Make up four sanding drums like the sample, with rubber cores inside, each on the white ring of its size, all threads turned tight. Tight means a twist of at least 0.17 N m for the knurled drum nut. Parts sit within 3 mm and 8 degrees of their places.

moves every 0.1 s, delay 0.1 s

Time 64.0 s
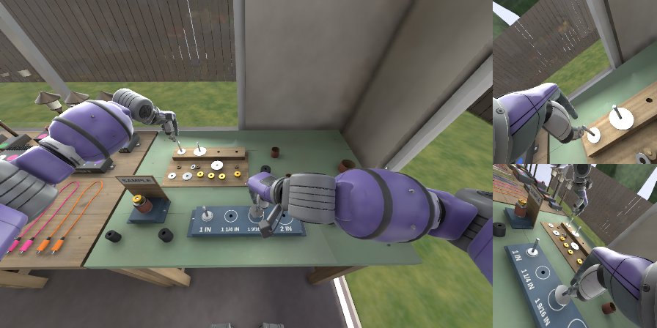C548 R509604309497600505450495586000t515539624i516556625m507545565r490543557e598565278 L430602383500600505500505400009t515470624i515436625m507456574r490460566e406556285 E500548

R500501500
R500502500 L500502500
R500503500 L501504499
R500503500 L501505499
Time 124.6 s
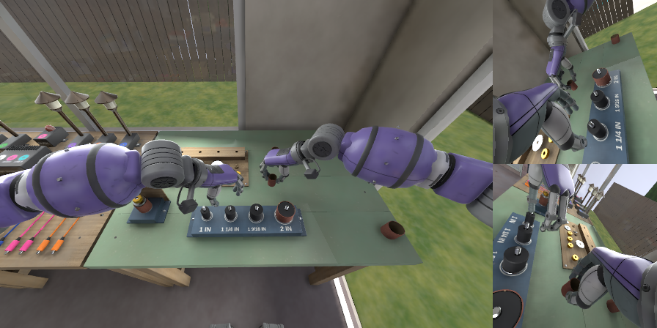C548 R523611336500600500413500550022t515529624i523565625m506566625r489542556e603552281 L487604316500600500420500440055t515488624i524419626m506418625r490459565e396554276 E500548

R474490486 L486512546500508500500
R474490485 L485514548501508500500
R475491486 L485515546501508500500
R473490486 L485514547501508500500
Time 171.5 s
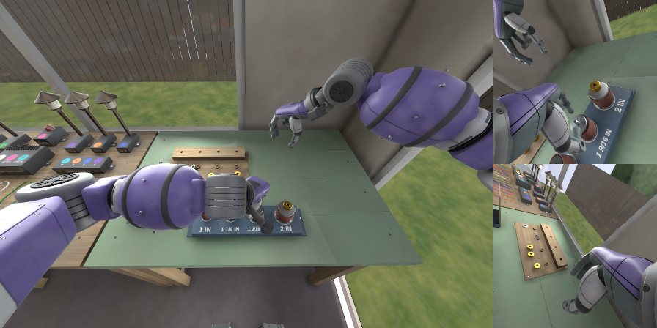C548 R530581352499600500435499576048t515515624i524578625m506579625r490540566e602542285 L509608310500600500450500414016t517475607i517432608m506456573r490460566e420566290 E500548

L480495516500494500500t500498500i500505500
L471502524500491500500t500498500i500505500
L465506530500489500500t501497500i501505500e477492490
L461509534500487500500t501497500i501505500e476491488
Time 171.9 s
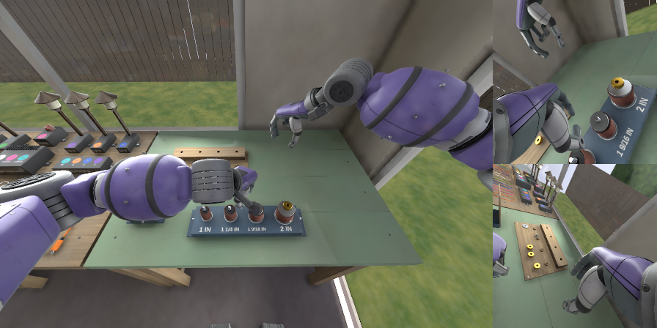C548 R530581352499600500435499576048t515515624i524578625m506579625r490540566e602542285 L497607320500600500461500408010t517472607i518438608m506456574r490460566e412563286 E500548

L460510534500487500500t500496500i500505500e479493487
L459511534500487500500t500496500i501505500e482495488
L459512534500487501500t500496500i501505500e485496490
L459512534501487501500t500496500i501505500e489497491
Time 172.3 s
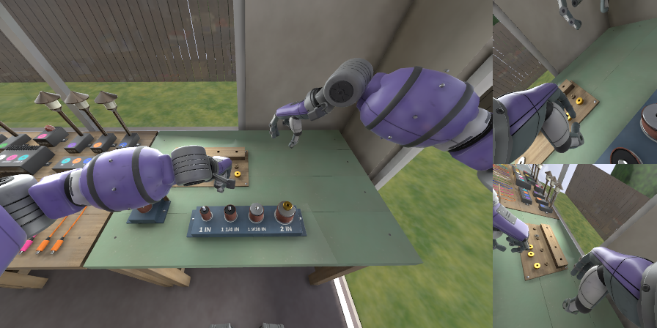C548 R530581352499600500435499576048t515515624i524578625m506579625r490540566e602542285 L482611333500600499477499403004t518468607i519443608m506456574r490460566e406561282 E500548

L460512534501487500500t500496500i500505500e491497493
L460513533500487500500
L459512534500487500500t500497499
L461512533501488500500t500497499
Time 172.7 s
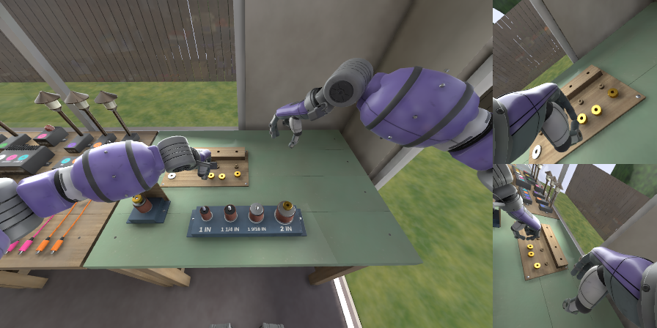C548 R530581352499600500435499576048t515515624i524578625m506579625r490540566e602542285 L462617350500600499499499400000t518463607i519448608m506456574r490460566e402559279 E500548

L462512532501488500500t500497500
L469510527501490500500t500496500
L475509521500492501500t500495500
L483507514500494501500t500499499i501502499
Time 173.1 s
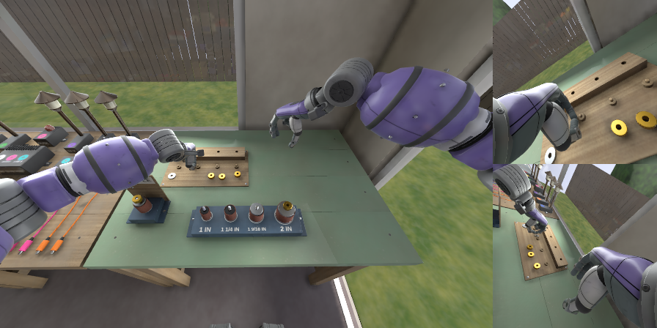C548 R530581352499600500435499576048t515515624i524578625m506579625r490540566e602542285 L449622361500600499513499401000t518460607i519448608m506456574r490460566e402560280 E500548

L490504509t500498498i501504498m500500498r500500498
L495501504501499500500m500500497r500500497
Li500503498m500500497r500500497
L500500500m500500497r500500497
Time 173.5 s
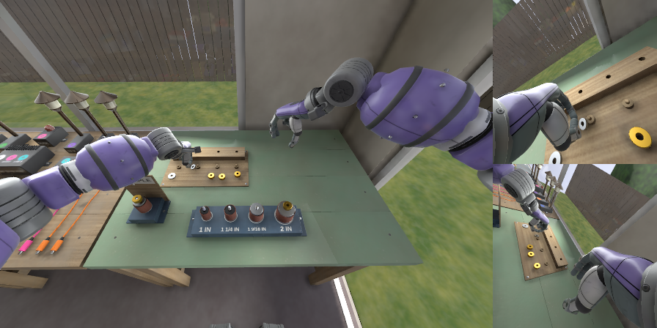C548 R530581352499600500435499576048t515515624i524578625m506579625r490540566e602542285 L445623364500600500517500402000t517460606i519449608m506456571r490460563e403561280 E500548

Lm500500497r500499498
L501501500
L501504500r500499499
L502506501
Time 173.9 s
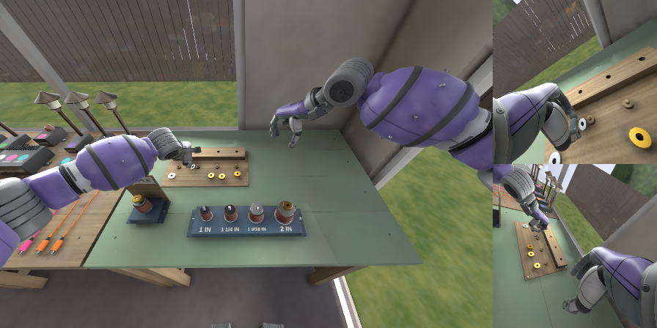C548 R530581352499600500435499576048t515515624i524578625m506579625r490540566e602542285 L445624364500600500517500402000t517460606i519449608m506456569r490459561e404561281 E500548

L502508501t500498499e503500502
L501509500i500501499
L500508500
L500507500
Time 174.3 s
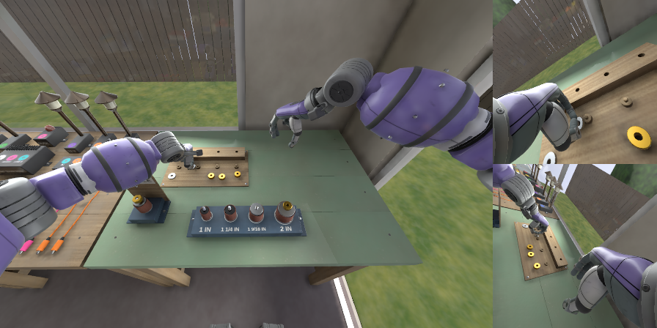C548 R530581352499600500435499576048t515515624i524578625m506579625r490540566e602542285 L445627364500600500517500402000t517460606i519449608m506456568r490459561e405561281 E500548

L500503501i501502499
L500502500
Lt500499499
hold
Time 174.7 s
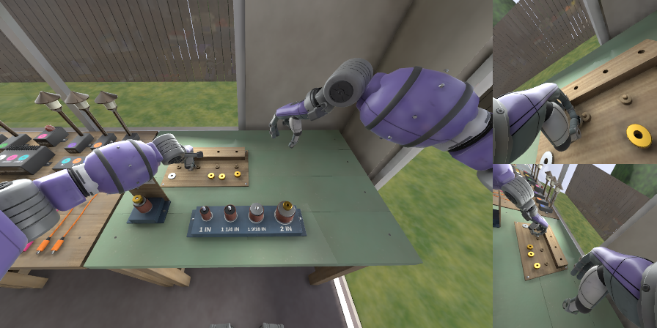C548 R530581352499600500435499576048t515515624i524578625m506579625r490540566e602542285 L445629365500600500517500402000t517460606i520449608m506456568r490459561e405562281 E500548

hold
hold
L500501500
hold
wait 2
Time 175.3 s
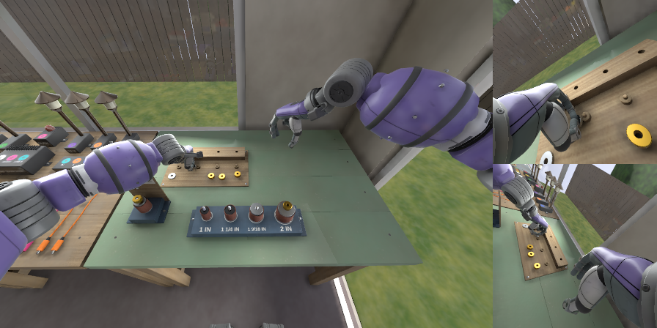C548 R530581352499600500435499576048t515515624i524578625m506579625r490540566e602542285 L445629365500600500517500402000t517461606i520449607m506456568r490459561e405562281 E500548

L499501499
L497501499
L497501499
L497500499t501497499i500503499
L497500499t501498499i500502499m500500499r500500499
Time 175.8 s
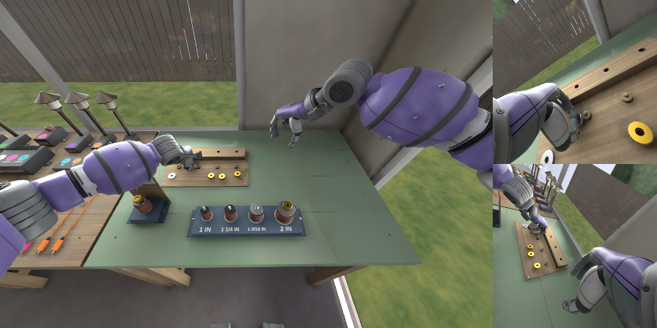C548 R530581352499600500435499576048t515515624i524578625m506579625r490540566e602542285 L444629364500600500517500402000t517461606i520449608m506456568r490459561e405562280 E500548

L497501498t501497499i500503498
L498501496m500500499
L498501494t500496498i500503498m500500498r500500499
L498502493i500504498m500499498r500499498
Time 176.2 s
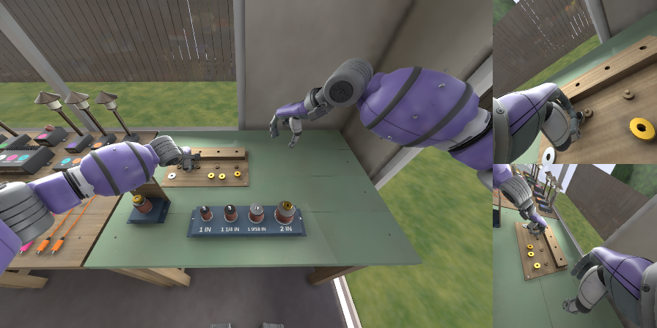C548 R530581352499600500435499576048t515515624i524578625m506579625r490540566e602542285 L443629363500600500517500401000t518460606i519449607m506456567r490459560e403562279 E500548

L499502494t501495498i501504498m500499497
L499501494t501495498r500499498
L498501494t500498499i500502499
L498502494i500501499m500501501r500500501
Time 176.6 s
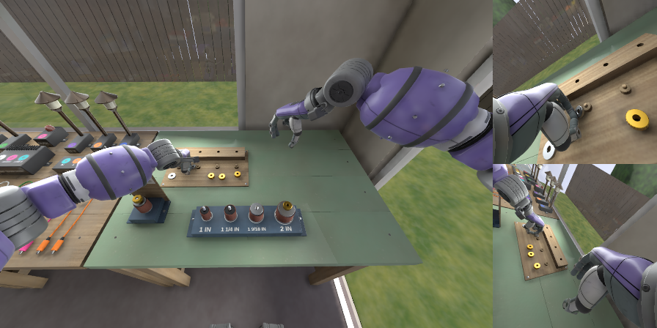C548 R530581352499600500435499576048t515515624i524578625m506579625r490540566e602542285 L443630360500600500517500402000t518460606i520450608m506455564r490458558e402563278 E500548

L499501496m500501502r500501502
L500501498m500501503
Lr500501502
Lt501499499
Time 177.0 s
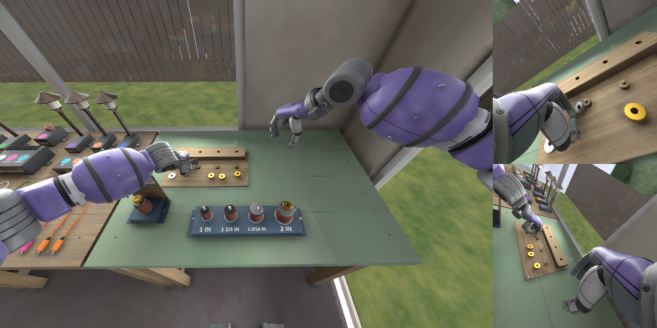C548 R530581352499600500435499576048t515515624i524578625m506579625r490540566e602542285 L442630359500600500517500402000t517460606i519449608m507456566r490458559e401563276 E500548

Lm500500501
L500498500
L500494500
L501491502
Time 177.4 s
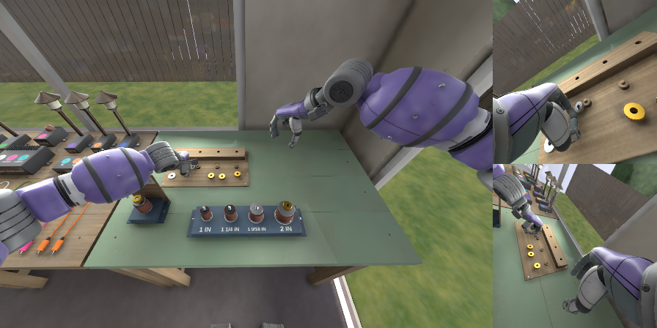C548 R530581352499600500435499576048t515515624i524578625m506579625r490540566e602542285 L442629358500600500517500402000t518461606i519449607m507457568r490459560e401562276 E500548

L503492505
L505495510
L507497514
L506499513
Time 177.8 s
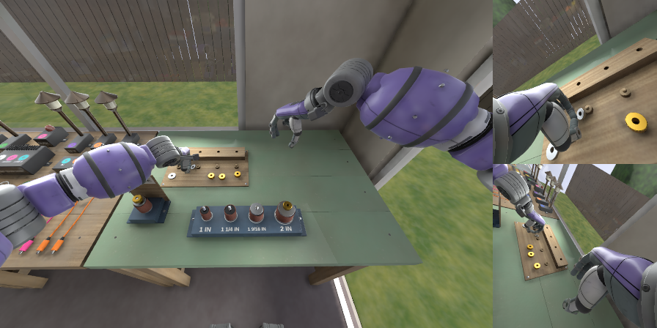C548 R530581352499600500435499576048t515515624i524578625m506579625r490540566e602542285 L444627362500600500517500402000t518461606i519449607m507457568r490459560e403562279 E500548

L504502509
L502504504
L501505501
L500504500
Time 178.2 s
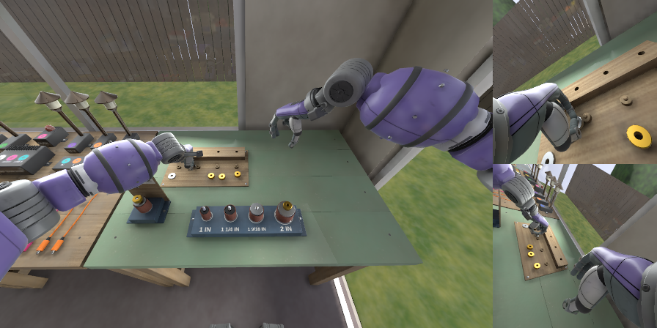C548 R530581352499600500435499576048t515515624i524578625m506579625r490540566e602542285 L445628365500600500517500401000t518461606i519449607m507457568r490459560e405563281 E500548

L500503500
hold
hold
hold
L500502500
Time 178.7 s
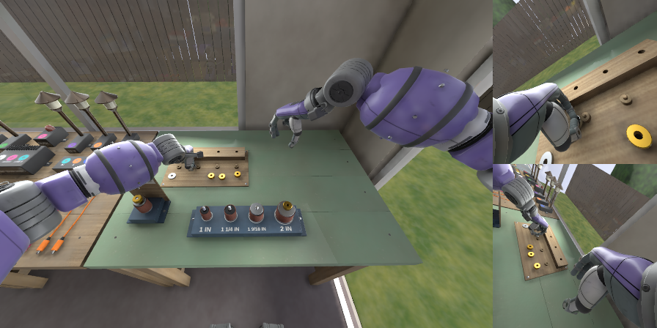C548 R530581352499600500435499576048t515515624i524578625m506579625r490540566e602542285 L445629365500600500517500402000t518461606i519449607m507457568r490459560e406563281 E500548

hold
L499503499t500497499i500502499
Lt501495498i501504498m500499499r500500499
L498503499m500499498r500499497
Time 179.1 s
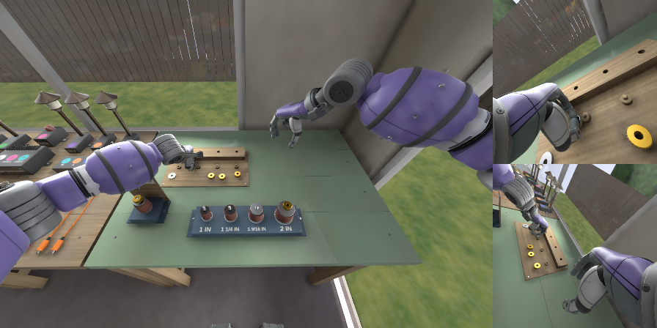C548 R530581352499600500435499576048t515515624i524578625m506579625r490540566e602542285 L445629365500600500517500402000t518461605i519449607m507457568r490459560e406563281 E500548

L498503498m500500497
Lm500500497
L499503499r499499498
Lm500499498
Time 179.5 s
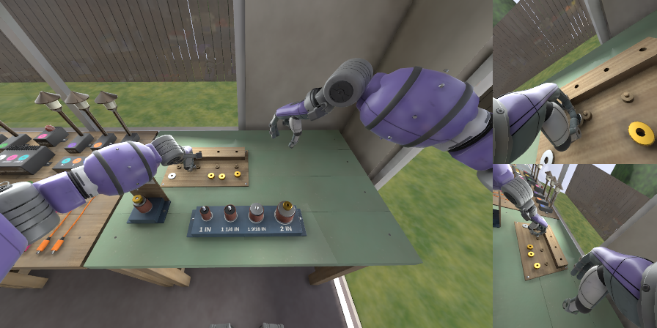C548 R530581352499600500435499576048t515515624i524578625m506579625r490540566e602542285 L444629364500600500517500402000t518460605i520449606m507456564r490458557e405563280 E500548

L500502499
L500502497
L499502495
L499502494
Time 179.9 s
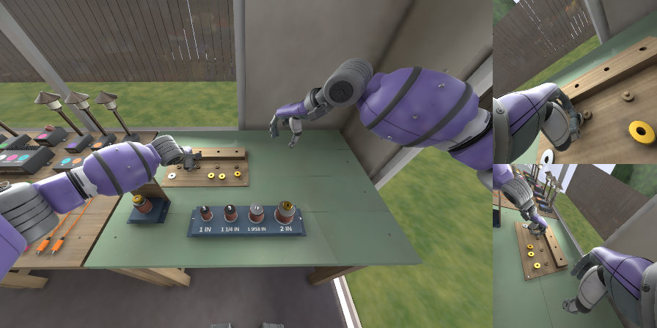C548 R530581352499600500435499576048t515515624i524578625m506579625r490540566e602542285 L444629364500600500517500402000t518460605i520449606m507455563r489457556e405563280 E500548

L499501494
L498501495t500496499i500503499
L498501495i500504498m500500501
L499501495t500496498
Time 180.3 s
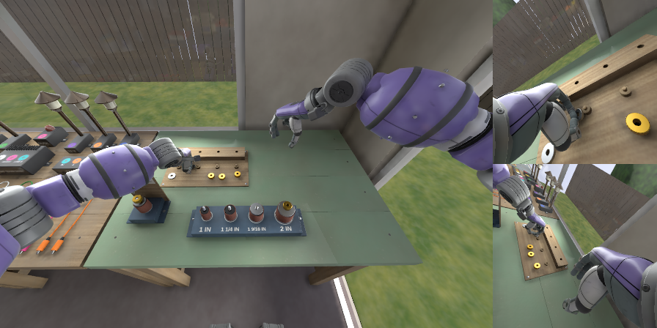C548 R530581352499600500435499576048t515515624i524578625m506579625r490540566e602542285 L443630362500600500517500402000t518460606i520449607m507455563r489457556e403563278 E500548

L499501495t501496498m499500500
L498501495m500500499
L498501496i501504498
L499501498t500498499i500503499
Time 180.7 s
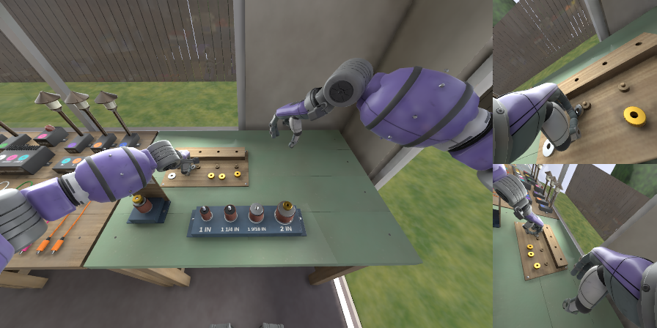C548 R530581352499600500435499576048t515515624i524578625m506579625r490540566e602542285 L443630359500600500517500402000t517460606i519449607m506455563r489457556e402563277 E500548

Lt500499499i500502499m500500502r501501501
Li500501499m500501503r501501503
Lm500501504
L500499500r500501503
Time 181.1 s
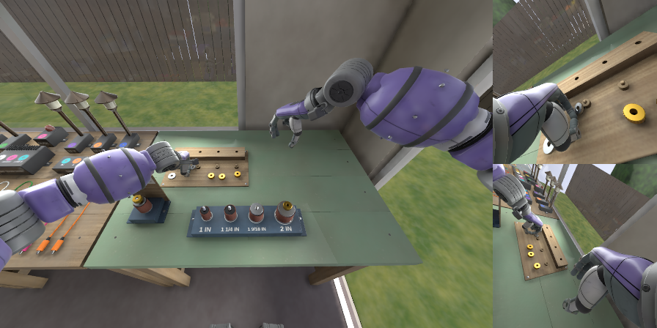C548 R530581352499600500435499576048t515515624i524578625m506579625r490540566e602542285 L442630359500600500517500402000t517461606i519449607m507456565r490458558e401564276 E500548

L500494500m500500502
L500489500500499500500
L502489502500495500500t501503500i500497500m500500502r500500502
L504491504500492500500t500509502i499488501m500499504r500501504
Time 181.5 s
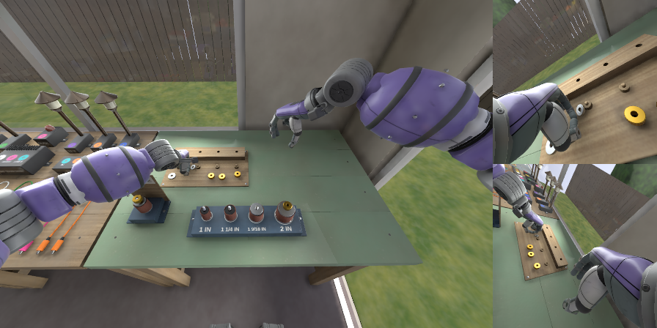C548 R530581352499600500435499576048t515515624i524578625m506579625r490540566e602542285 L442627359500600500519500402000t517461606i519449607m507456567r490459560e401563277 E500548

L504493505500490500500t500512500i498483501m500499504r500501505
L503494505500489500500t500511501i498486500m500499504r500501504
L504496505500488500500t500508501m500501504
L504498505500487500500t500503500r500500501
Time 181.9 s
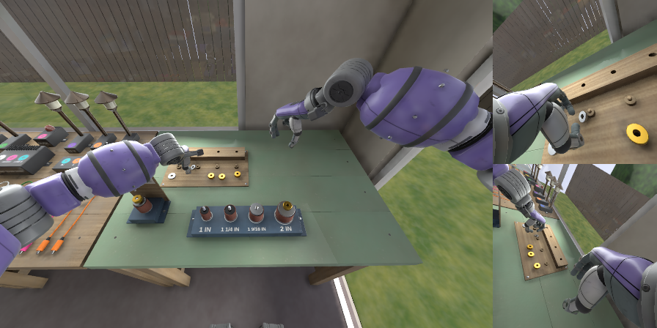C548 R530581352499600500435499576048t515515624i524578625m506579625r490540566e602542285 L444624361500600500534500406014t517473607i517432608m507455572r490460565e405564280 E500548

L504500505500486501500
L503500506500486501500
L504500506500486500500
L503500504500488500500
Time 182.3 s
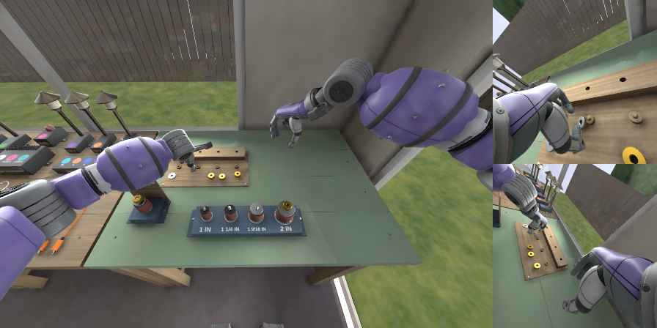C548 R530581352499600500435499576048t515515624i524578625m506579625r490540566e602542285 L446624363500600500550500414016t517475606i517431607m507457574r490460566e410565283 E500548

L502500502500492500500
L501500501
hold
hold
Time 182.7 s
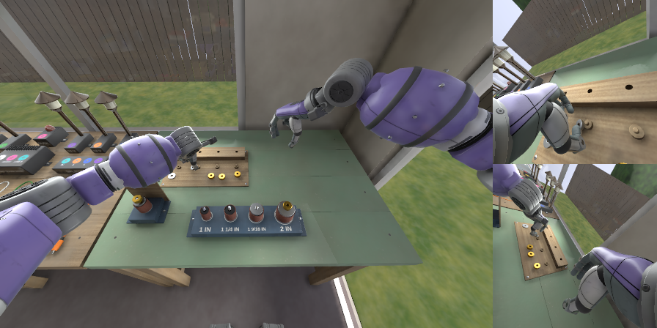C548 R530581352499600500435499576048t515515624i524578625m506579625r490540566e602542285 L446624364500600500561500420016t517474606i517431607m507457574r490460566e414566285 E500548

L500504500500503501500
L499507499501504501500e496499498
L499509499501503500500
L499509500
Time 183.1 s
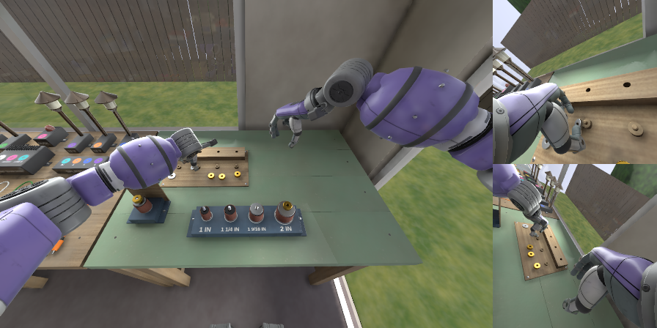C548 R530581352499600500435499576048t515515624i524578625m506579625r490540566e602542285 L446626364499600501558501418016t517474606i517431607m507457574r490460566e413566285 E500548

L500510499
L500508500
L500505500
L500502500
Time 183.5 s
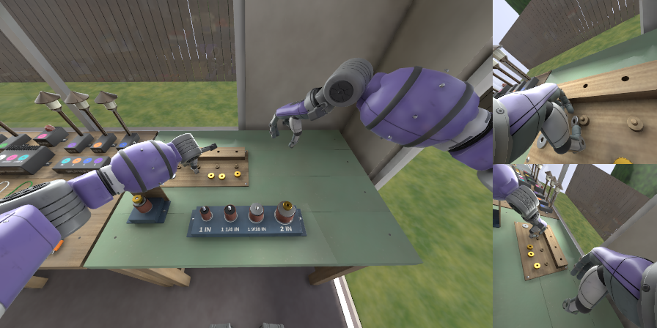C548 R530581352499600500435499576048t515515624i524578625m506579625r490540566e602542285 L446629364500600501557501418016t517474606i517431607m507457574r490460566e414568285 E500548

L500501500
hold
Lt500497500i500502500
Lt500495500i500505500
hold
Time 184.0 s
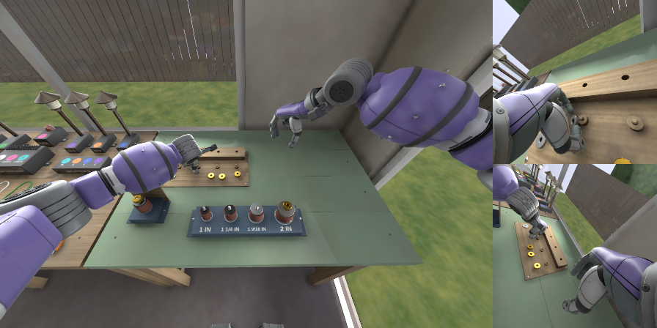C548 R530581352499600500435499576048t515515624i524578625m506579625r490540566e602542285 L446630364500600501557501418014t517473606i517432607m507457574r490460566e414568284 E500548

Li500505500
Li501505500
Lt500499500i501505500
Lt500498500i500505500
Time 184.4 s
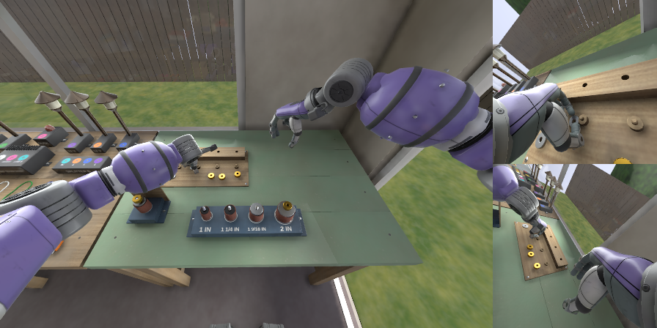C548 R530581352499600500435499576048t515515624i524578625m506579625r490540566e602542285 L446630364500600501557501418007t517469606i518438608m507457574r490460566e414568284 E500548

Lt500497500i500505500
Lt500496500i500505500
Li500505500
Lt500497500i500505500
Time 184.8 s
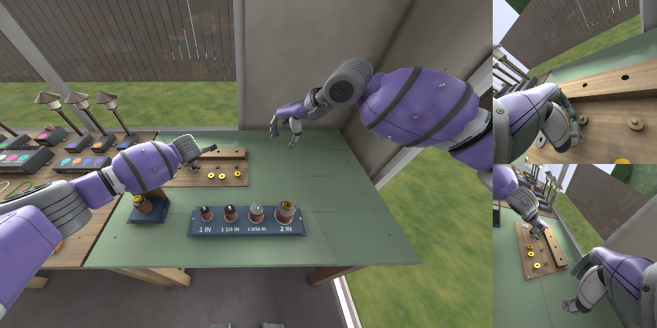C548 R530581352499600500435499576048t515515624i524578625m506579625r490540566e602542285 L446630364500600501557501418001t517466606i519444608m507457574r490460566e414568285 E500548

Lt500497500
Lt500497500i500503500
Lt500497500
Lt500496500
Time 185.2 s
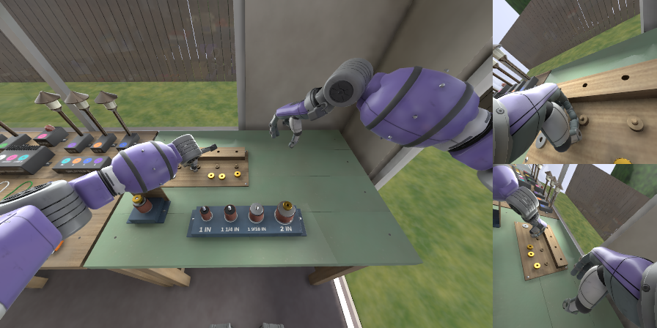C548 R530581352499600500435499576048t515515624i524578625m506579625r490540566e602542285 L446630364500600501557501418000t517462607i519449608m507457574r490460566e414568285 E500548

Lt500496500
Lt500495500
Lt500498498i500503498m500500499
Lt501496497i501505497m500500497r500500497
hold
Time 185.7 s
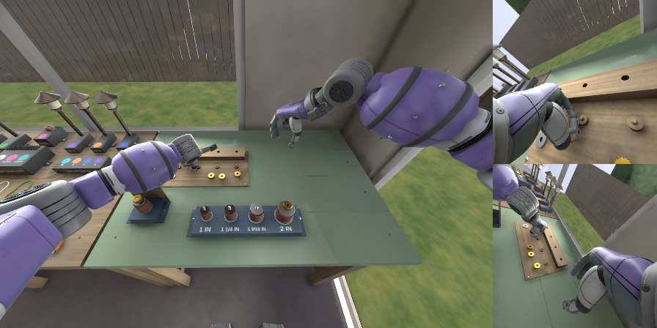C548 R530581352499600500435499576048t515515624i524578625m506579625r490540566e602542285 L446630364500600501557501418000t517460607i519448608m507457574r490460566e414568285 E500548

Lm500500497r500500497
Lm500500497r500500497
Lm500500497
Lm500500497r500500497
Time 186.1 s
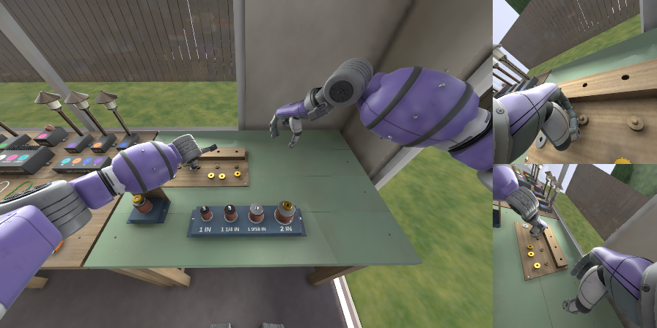C548 R530581352499600500435499576048t515515624i524578625m506579625r490540566e602542285 L446630364500600501557501418000t517460606i519449607m507456570r490460562e414568285 E500548

Lm500500497r500499497
Lm500500497
Lm500500497r500499497
hold
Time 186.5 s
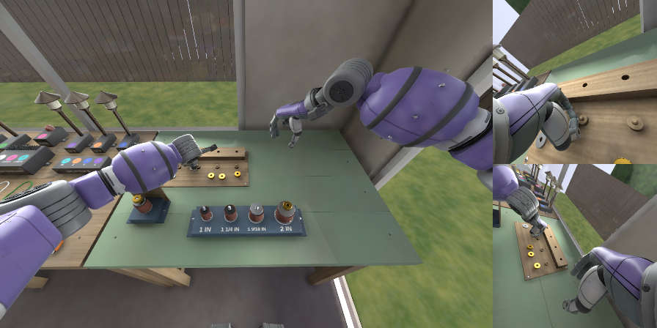C548 R530581352499600500435499576048t515515624i524578625m506579625r490540566e602542285 L446630364500600501557501418000t517460606i519449607m507456566r490459558e414568284 E500548

L500498500t500501499i500499499m500500501r500500501
L500496500499498500500t500508501i499489501m500502504r500501505
L500492500499497500500t500513500i498482501m499500507r500501508
L500489500500496500500t500513501r500501506
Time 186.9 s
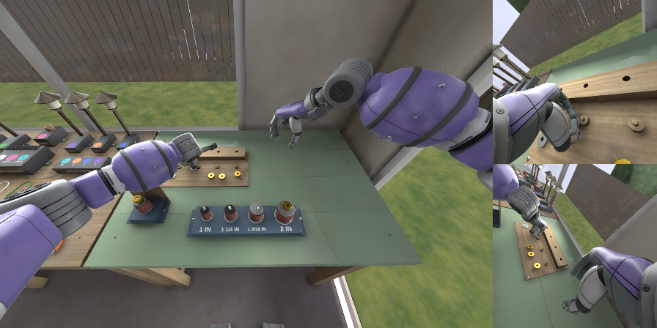C548 R530581352499600500435499576048t515515624i524578625m506579625r490540566e602542285 L446629364500600500559500419000t517464606i519443607m507457568r490459560e414568285 E500548

L499488500500496500500t500509502m499499505r500500504
L499489500500496500500t499504500r500500502
L500492500500497500500m500500502
L500495500500498500500t500501499
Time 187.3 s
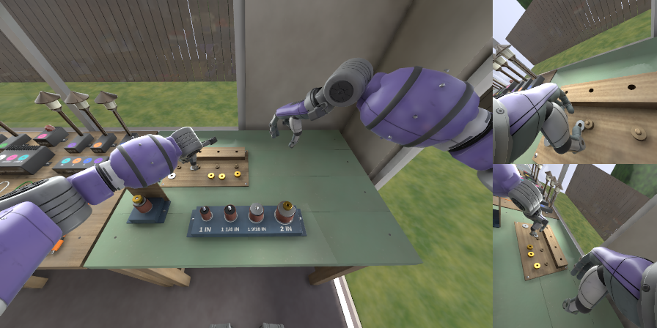C548 R530581352499600500435499576048t515515624i524578625m506579625r490540566e602542285 L446624364500600500563500422016t517475607i517431608m506457574r490460566e414566286 E500548

hold
hold
hold
L501504499
L501509498
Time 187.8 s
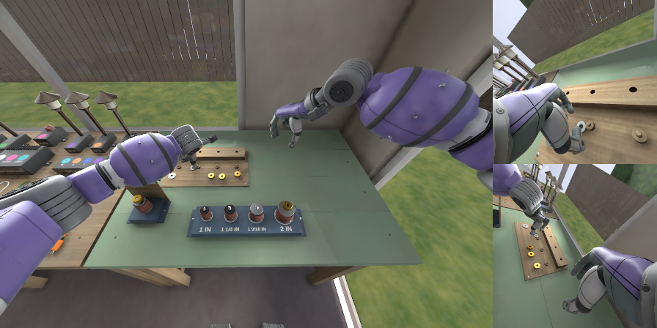C548 R530581352499600500435499576048t515515624i524578625m506579625r490540566e602542285 L446624364500600500564500423017t517476607i517431608m506457574r490460566e414566286 E500548

L501512499
L500513500
L500512500
L500510500
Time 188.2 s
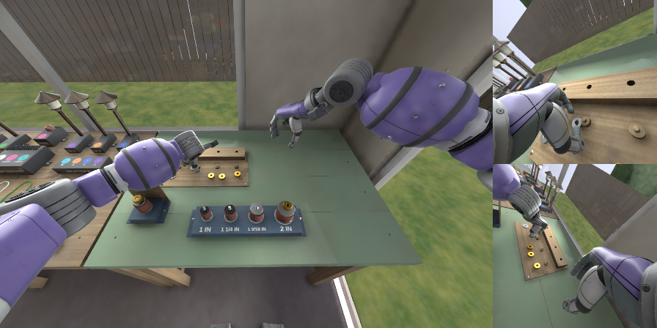C548 R530581352499600500435499576048t515515624i524578625m506579625r490540566e602542285 L446628363500600500564500423017t517476607i517431608m506457574r490460566e415568285 E500548

L500506500
L500503500500499500500
L500501500
hold
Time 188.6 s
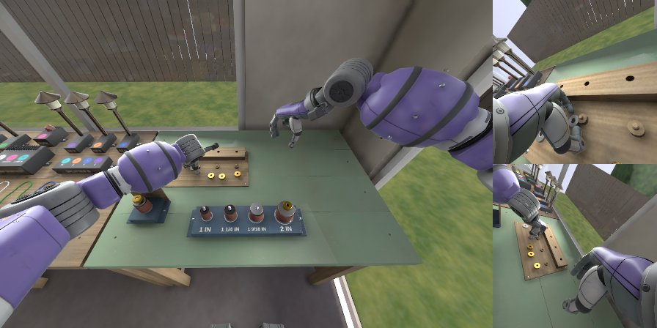C548 R530581352499600500435499576048t515515624i524578625m506579625r490540566e602542285 L446631363500600500565500424017t517476607i517431608m506457574r490460566e416569285 E500548

hold
L500501500
L500502500
L500502500
L500502500
L500503500
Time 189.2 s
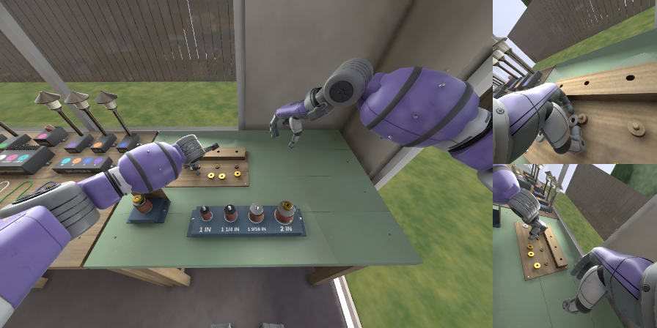C548 R530581352499600500435499576048t515515624i524578625m506579625r490540566e602542285 L446631364500600500565500424017t517476607i517431608m506457574r490460566e417569285 E500548

hold
Lt500495500i500505500
hold
hold
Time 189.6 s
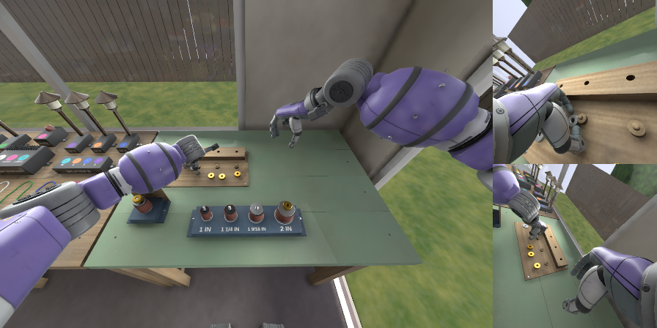C548 R530581352499600500435499576048t515515624i524578625m506579625r490540566e602542285 L446632364500600500565500424014t517474606i517434607m506457574r490460566e417570285 E500548

Li500504501
Lt500498500i500504501
L500503500t500502500i500501500
Lt500499499i500502499m500500499r500500499
Lt501497498i501503498m500500497r500500497
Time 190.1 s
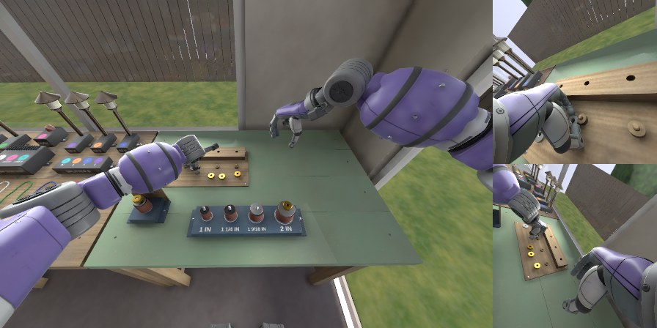C548 R530581352499600500435499576048t515515624i524578625m506579625r490540566e602542285 L446632364500600500565500424010t517472606i518437607m506457574r490460566e417570285 E500548

L501502499
Lt501496499i501504499m500500497r500500497
Lt500497499m500500497r500500497
L500502500i500505499m500500497
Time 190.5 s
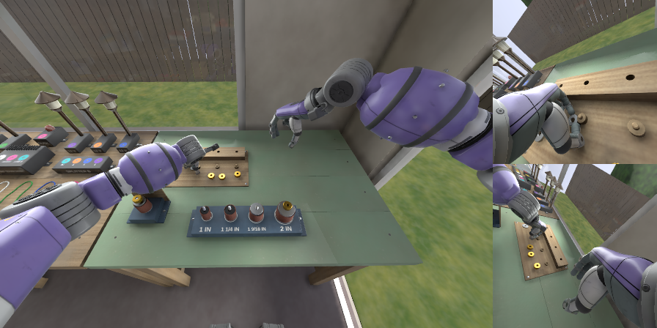C548 R530581352499600500435499576048t515515624i524578625m506579625r490540566e602542285 L446632364500600500565500424009t518470606i518437607m506457570r490460562e417570285 E500548

Lm500500497r500500497
hold
Lm500500497r500499497
Rt500505500i500495500m500495500 L500501500
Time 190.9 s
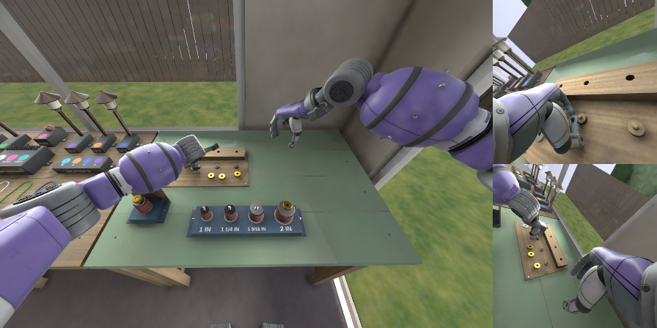C548 R530581352499600500435499576048t515515624i524578625m506579625r490540566e602542285 L446632364500600500565500424009t518470606i518437607m506457567r490460559e417570285 E500548

R498502500500499500500 L500498500m500500497r500499498
R496504500t500505500m500495500 L500493499500501500500
R494506500500498500500t500504500i500496500m500495500 L500488498
R492508501500496500500t500499500i499500500m500499500 L502486494500504500500i501505498m500499499r500499499
